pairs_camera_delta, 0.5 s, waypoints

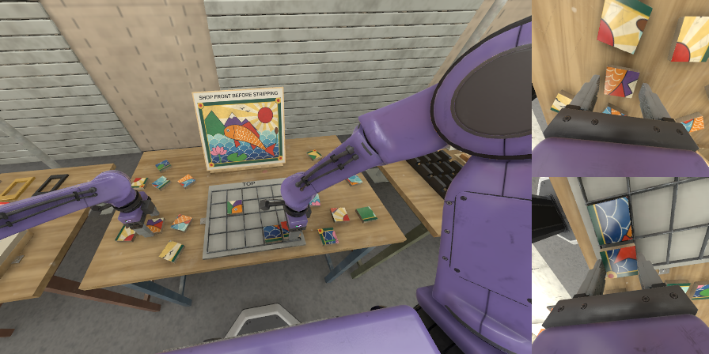R 83 168 592, 0 66 75, -14 -74 66, 55. L -401 162 620, 0 66 75, -16 -74 65, 70. Base. Camera 605, 0 -66 -75

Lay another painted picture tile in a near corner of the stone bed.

R: position x=+0 y=+5 z=+6 rotation rx=+0.0 ry=-0.2 rz=-0.2 grip=-9 | L: position x=+2 y=+5 z=+9 rotation rx=+0.0 ry=-0.3 rz=-0.2 | base forward=+0 left=+0 turn_left=+0.0
